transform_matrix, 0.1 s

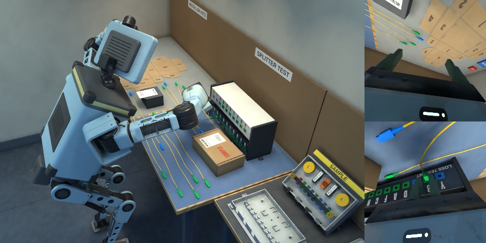R 672 -87 72, 50 -5 -87, 11 99 1, 19. L 445 423 275, 37 11 -92, -29 96 0, 110. Base. Camera -71 -1368 1149, 32 73 -61, 92 -40 0
right matrix: -0.861 0.114 0.495 0.672 0.105 0.993 -0.046 -0.087 -0.497 0.012 -0.867 0.072; gripper: 0.019
left matrix: -0.883 -0.288 0.370 0.445 -0.267 0.958 0.109 0.423 -0.385 -0.002 -0.923 0.275; gripper: 0.110
base: 0.000 0.000 0.000

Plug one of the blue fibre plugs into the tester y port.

right matrix: -0.834 0.268 0.482 0.663 0.238 0.963 -0.123 -0.087 -0.497 0.012 -0.867 0.083
